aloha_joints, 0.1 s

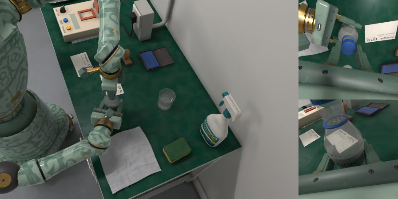R joints 73 12 -78 67 -58 54 -101, 531 131 52, -18 95 -26, 98 18 -1, 55. L joints 122 28 -105 96 135 -98 115, 535 114 158, -1 -1 -100, -34 94 -1, 30. Torso joints 202. Camera 757 -290 921, -9 49 -87, 93 36 10
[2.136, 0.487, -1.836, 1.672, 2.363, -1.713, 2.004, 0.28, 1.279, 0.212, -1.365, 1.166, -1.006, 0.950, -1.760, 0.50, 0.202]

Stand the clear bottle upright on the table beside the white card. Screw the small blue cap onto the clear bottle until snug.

[2.135, 0.487, -1.836, 1.674, 2.361, -1.711, 2.005, 0.19, 1.278, 0.211, -1.364, 1.164, -1.007, 0.950, -1.764, 0.46, 0.202]
